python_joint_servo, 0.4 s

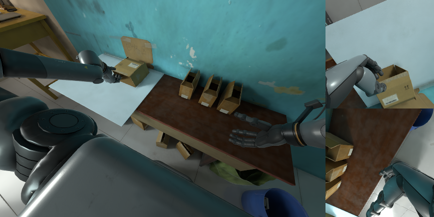R joints 27 102 -39 128 -64 50 -50, 411 -146 746, 21 90 -39, -8 -38 -92, 96, tips 17 -13 122, 29 105 124, 6 107 125, -18 107 121. L joints 52 119 -88 122 61 -27 -124, 497 563 698, 90 26 -36, 35 8 93, 22, tips 17 -27 124, 25 -66 124, 6 -66 124, -14 -67 121. Torso joints 394. Camera 114 31 1137, 51 25 -82, 44 -90 0
right.servo_j([0.464, 1.784, -0.673, 2.237, -1.115, 0.876, -0.872])
right.gripper.move(0.096)
right.move_thumb(0.017, -0.013, 0.122)
right.move_index(0.029, 0.105, 0.124)
right.move_middle(0.006, 0.107, 0.125)
right.move_ring(-0.018, 0.107, 0.121)
left.servo_j([0.913, 2.075, -1.533, 2.131, 1.066, -0.476, -2.156])
left.gripper.move(0.022)
left.move_thumb(0.017, -0.027, 0.124)
left.move_index(0.025, -0.066, 0.124)
left.move_middle(0.006, -0.066, 0.124)
left.move_ring(-0.014, -0.067, 0.121)
torso.move(0.394)

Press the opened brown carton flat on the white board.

right.move_index(0.029, 0.107, 0.124)
right.move_ring(-0.018, 0.106, 0.121)
left.servo_j([0.942, 2.071, -1.483, 2.128, 1.251, -0.570, -2.278])
left.move_ring(-0.015, -0.067, 0.121)
